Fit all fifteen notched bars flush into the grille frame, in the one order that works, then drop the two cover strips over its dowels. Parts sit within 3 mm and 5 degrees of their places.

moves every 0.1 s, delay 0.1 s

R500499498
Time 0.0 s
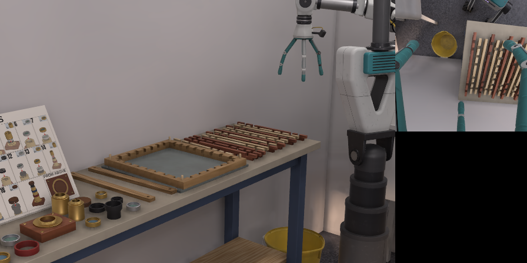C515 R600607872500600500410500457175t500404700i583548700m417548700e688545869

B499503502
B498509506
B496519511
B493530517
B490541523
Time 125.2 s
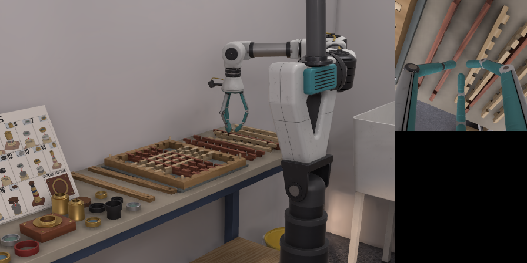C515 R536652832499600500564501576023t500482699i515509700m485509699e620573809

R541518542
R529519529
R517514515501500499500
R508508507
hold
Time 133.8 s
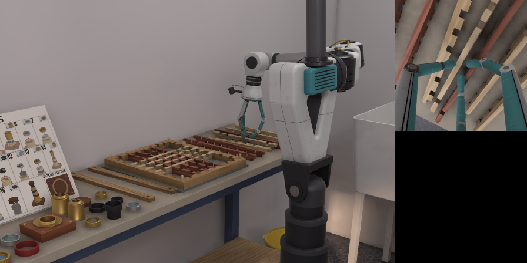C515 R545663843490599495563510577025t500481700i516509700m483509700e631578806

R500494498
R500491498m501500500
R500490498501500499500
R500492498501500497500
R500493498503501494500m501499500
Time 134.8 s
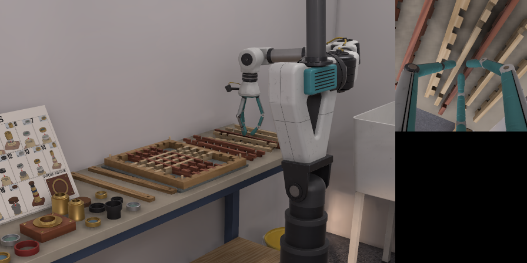C515 R545659842499600500565501576024t500481699i516509699m484509700e627576807

R500498498501500499500
R500498498
hold
hold
R499504499500498500500
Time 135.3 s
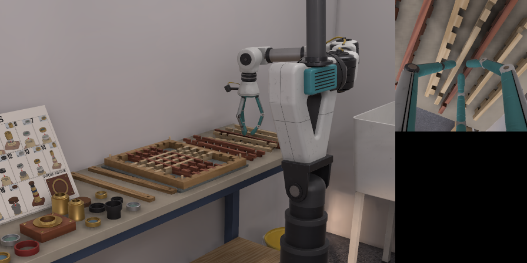C515 R545658842500600500565500576024t500481699i516509699m484509700e627576807

R499509499500496500500
R499513498
R499512498
R500511498
R500508499
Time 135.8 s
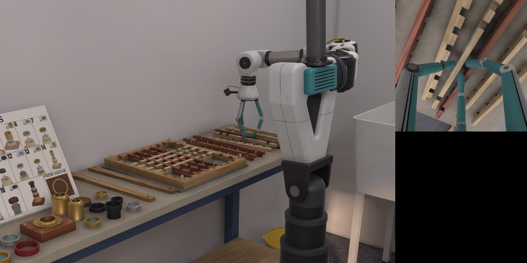C515 R545663842500600500562500578024t500481699i516509699m484509700e626577807

R500506499
hold
hold
hold
Rt500503500i497499500m503499500
Rt500505500i496498500m505498500
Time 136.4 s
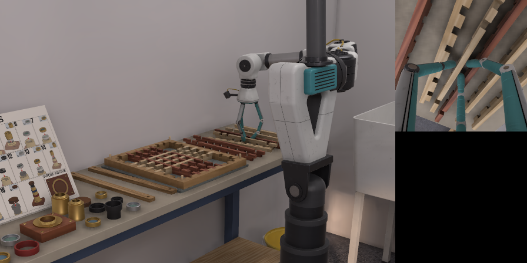C515 R545665842500600500562500578023t500482699i516509699m485508700e626578807

Rt500505500i496498500m505497500
Rt500501500i496497500m505497500
Ri500499500m505496500
Rm505496500
Rt500500499m506496499
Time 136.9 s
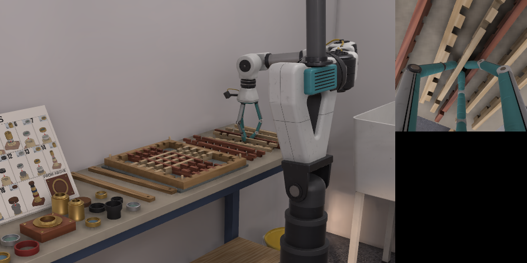C515 R545665842500600500562500578015t500484700i512507700m491506700e626578807

Rm506495499
Rt500505498i495498498m505496497
Rt500511497i490495496m507494496
Rt500515496i486492495m511491494
Ri491493496
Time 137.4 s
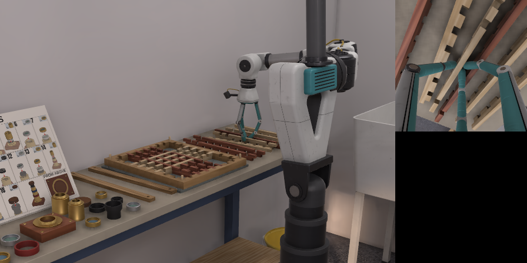C515 R545665842500600500562500578008t500485699i507505698m496505699e626578807

Ri493493497m509488494
R500495498t500511496i494493497
R500492498
R500485499
R500479499i494493497m507488495
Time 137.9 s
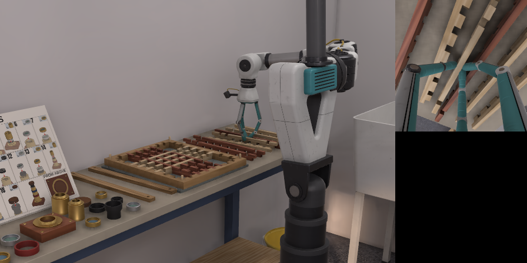C515 R545664842500600500562500578007t500485699i507505698m497505699e626577807

R500473499
R500470498
R500471498e502489499
R501474498i495493497m505488496e500492500
R500481498e502494499
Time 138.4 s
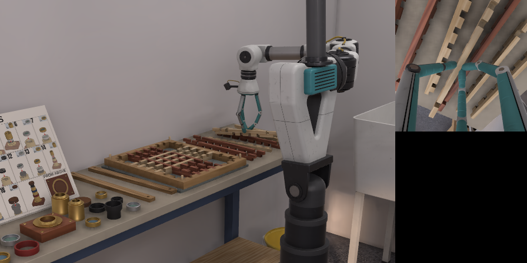C515 R545653842500600500562500578006t500484699i506504697m497504698e627574807

R500489498
Rt500513496i496494498m505488496
Ri491495497m506487496
hold
hold
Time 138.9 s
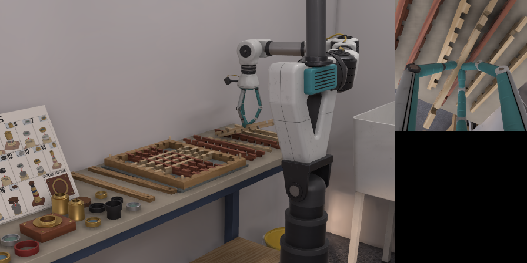C515 R545651842500600500562500578006t500484699i505504697m495503699e627573807

R497493494497503501500
R493487487494507501500
R486485473491514502500
R479488459490521502500
R471492444490529503500
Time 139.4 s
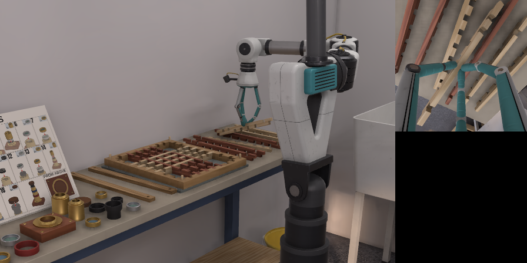C515 R541648836498600493571507570006t500484699i504504697m495503699e625573807

R466496433491534503500
R462497427493537503500e497501501
R461498424496538502500e493499502
R460498422498539502500e487495503
R460498422499539501500
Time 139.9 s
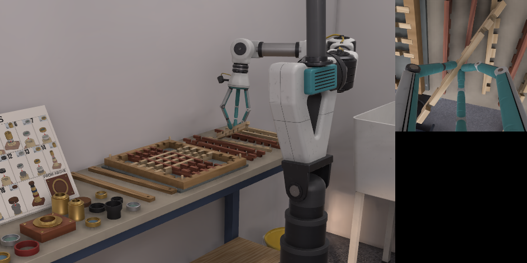C515 R528647812490599488593514534006t500484699i504504697m495503699e622573808

R461499421499539501500
R461499421499539500500
R460499421499540500500e453492506
R460499422499540500500e443489504
R460498422499540501500
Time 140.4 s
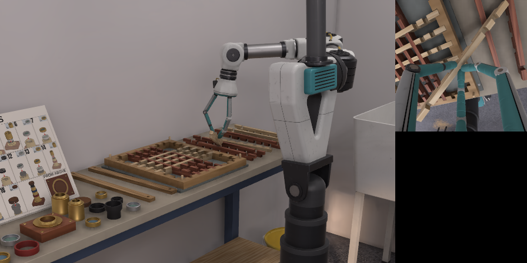C515 R512647782485599494598514483006t500484699i504504697m494503700e605570810

R461500423499539501500
R463505427499536501500
R467512435499532501500
R474517449499525500500e441501487
R482519464499518500500
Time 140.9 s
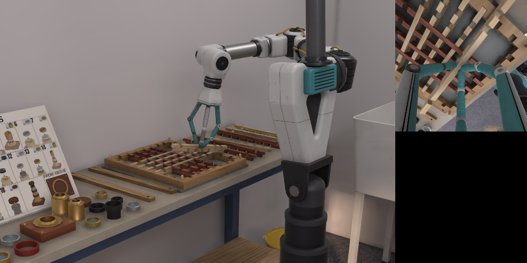C515 R497649755483599502579514440006t500484699i503504697m494503700e576567807

R490514479499511500500
Rm513493494
R499502496500502501500t500509497m515493493
hold
hold
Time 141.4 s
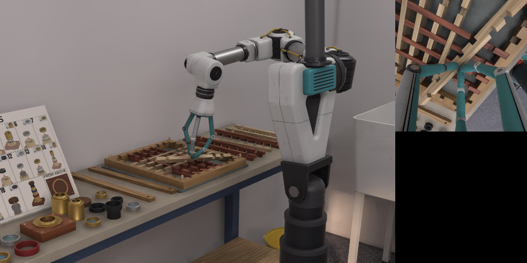C515 R494653749483599503570514430003t500488698i502504696m494503700e570568805

hold
R500499498501500499500
R500498498502500497500
R499497497503500495500
R498496497504500494500
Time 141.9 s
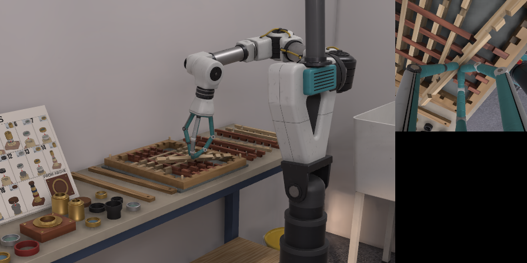C515 R494653749485599505571514430003t500488698i502504696m494503700e568567805

R497496497504499493500
R497497498502498492500
R497497500497497491500
R497497502492495490500
R497497504487494489500
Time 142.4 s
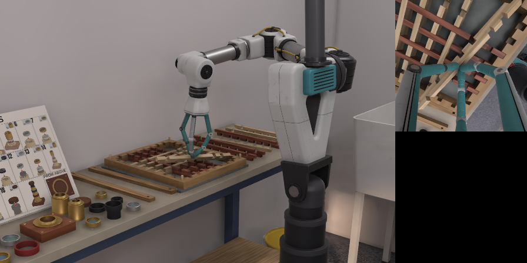C515 R493653748496600504574506432002t500489697i503503696m494504700e562567802

R497498505485493488500
R497499505483492486500
R496499505483492485500
R496499505482491485500
R495499505482491485500
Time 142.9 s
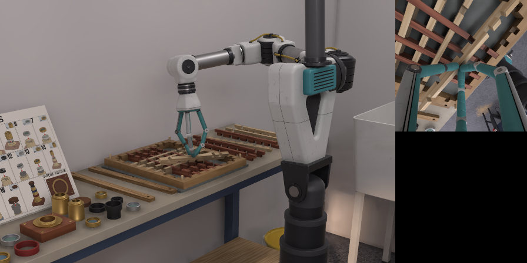C515 R493652750518597481579474444002t500489697i503502696m494504700e561574802

R495500505483492485500
R495501504484492485500
R495501503486493485500
R496501502488493487500
R497500501490494489500
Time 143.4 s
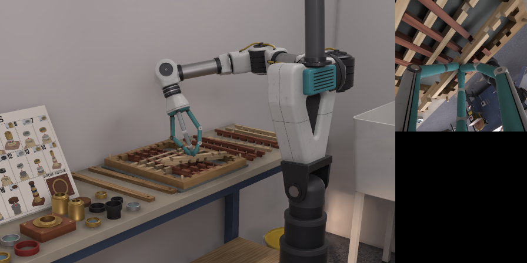C515 R493652751539585465576449460002t500489697i503502696m494504700e552581798

R498500500493495492500
R499500499496497495500
hold
R500499499
R500499499500500499500
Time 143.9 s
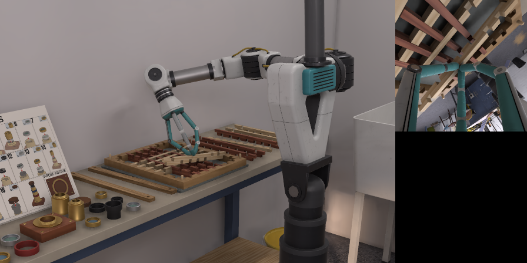C515 R493652751545581462574443465002t500489697i503502696m495504700e548583795

hold
hold
R501499499500500500500
hold
R500499499500499500500
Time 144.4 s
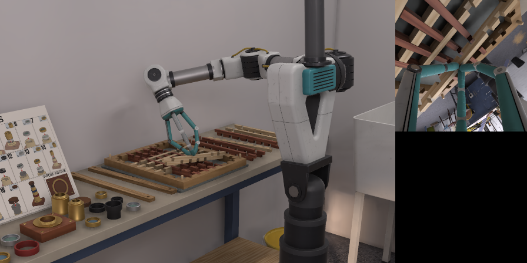C515 R493652751545581462574442465002t500489697i503502696m495504700e547583795

R499500498500498500500
R499500498500497500500
R499501498500496500500
R499501499500496500500
R499501499
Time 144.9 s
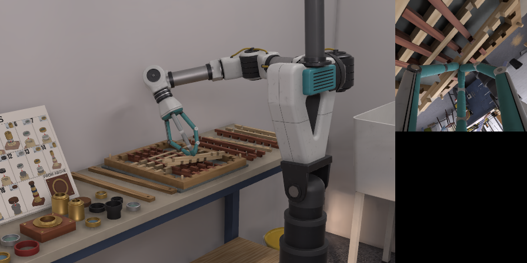C515 R493652751547580464575442469002t500489697i503502696m494504700e546584794

R499502499501498500500
R500503499
R500504499
R500504499500501500500
R500504499
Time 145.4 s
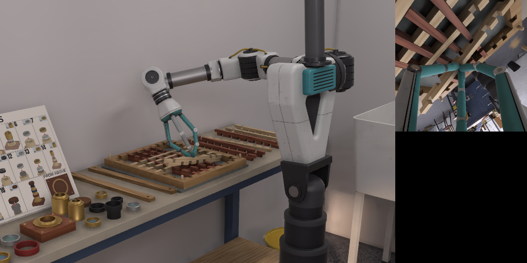C515 R492654751547581465575442469001t500489697i503502696m495504700e545584793

R501504499
hold
hold
hold
hold
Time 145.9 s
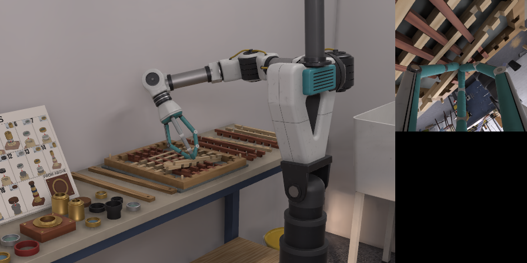C515 R493655751547581464575442468001t500489697i503501696m495504700e546585793

R500500499500501500500
R500501499
R500503499
R500503499500501500500
R500504499t500506499
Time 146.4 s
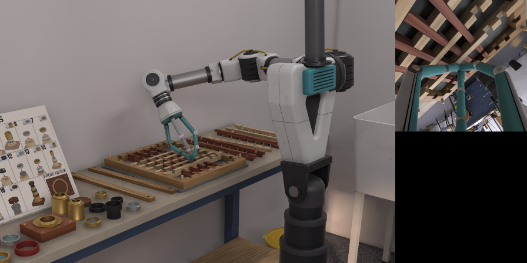C515 R493656751547580463575442468000t500491697i504500696m496502699e546585793

R500504499500501500500
Rt500498503i501503504m502499501
Rt500499502i501503503
R501500498t500501501i499501502m502499500
Rt500504500i496499500
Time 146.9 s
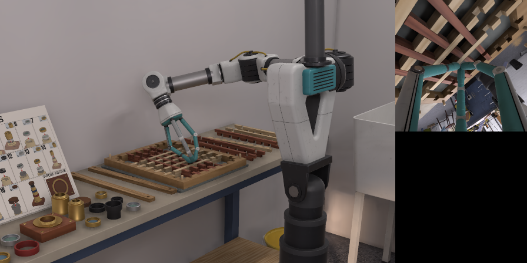C515 R493657751547580463574442467001t500491699i506502700m496502701e546586793

Rt500504500
Rt500504500
R501496500502499503500t500498500i503503499m496502499
R505488504509496511500t500492500i508505499m492505499
R510480512515491521500t500489500i510506499m490506499
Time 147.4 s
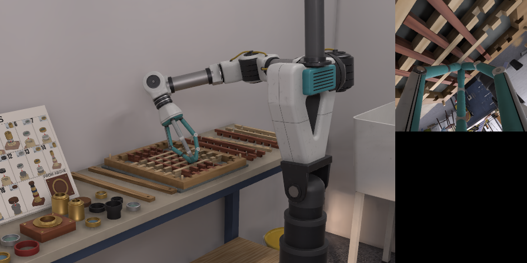C515 R493656752543584467578447466012t500487700i511506699m490506700e547585794

R517475526519482529500
R523478541519473533500
R528484557516464535500
R532491568512457533500
R533495575506453524500
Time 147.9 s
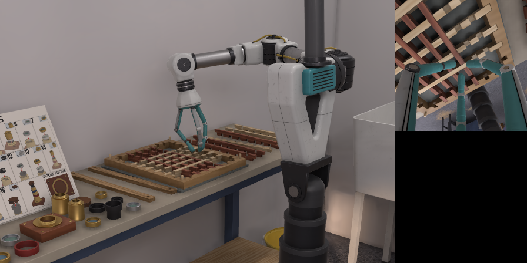C515 R500651773507600497600493497024t500482700i516509699m485509699e573572807

R532497578503450514500e576500514
R529498579501450505500e561502508
R527501578501450501500e548503504
R526507572500453500500e537506502
R523514563501459500500
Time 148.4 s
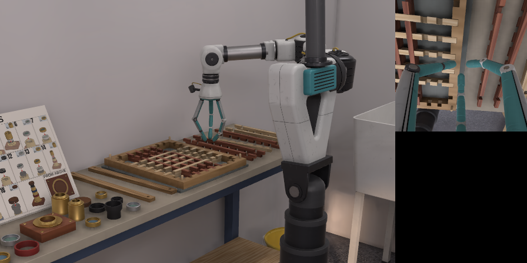C515 R510652801500600500584500554024t500482700i516509699m485509699e598573811

R518519547501468500500
R512520532501478500500
R507514517
hold
hold
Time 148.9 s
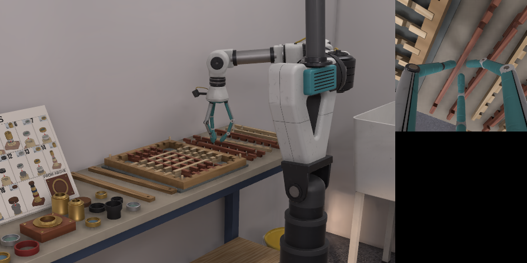C515 R515658815500600500565500576024t500482700i516509699m485509699e603576811

hold
hold
R499504498
R499510497500499499500
R499513497
R499513498
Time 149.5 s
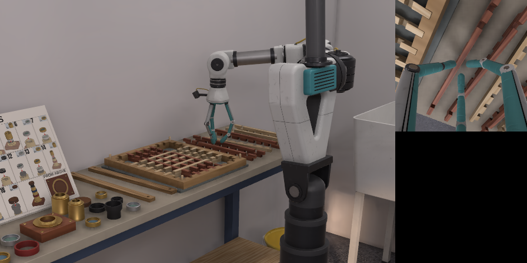C515 R515660815500600500564500577024t500482700i516509699m485509699e602577811

R500510499
R500508499
R500506499
hold
R500501498
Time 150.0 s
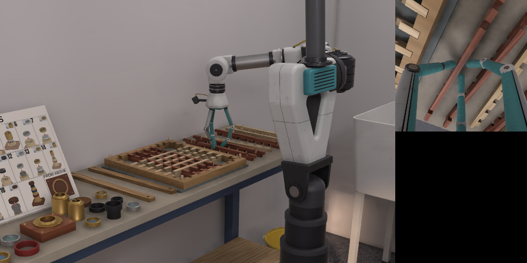C515 R514665815501600500564500577024t500482700i516509699m485509699e602578811

hold
Rt500506500i496498500m504498500
hold
Rt500506500i496498500m504498500
Rt500500499i496497500m500499500
